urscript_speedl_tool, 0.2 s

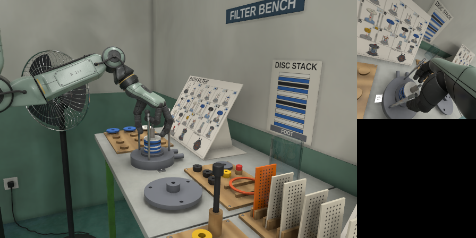R -86 248 884, -1 100 0, 99 1 -14, 60, tips 19 17 149, 31 95 150, 8 96 150, -14 50 73. Base. Camera 353, 0 23 97, 100 -1 0

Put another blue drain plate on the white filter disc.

speedl(in_tool([-0.001, -0.002, -0.207, 0.00, 0.00, 0.00]), a=5)
rq_move(119)
set_thumb([0.000, 0.000, 0.000])
set_index([-0.002, 0.005, 0.000])
set_middle([0.000, 0.000, 0.000])
set_ring([0.006, -0.005, 0.026])
set_base([0.000, 0.000, 0.00])
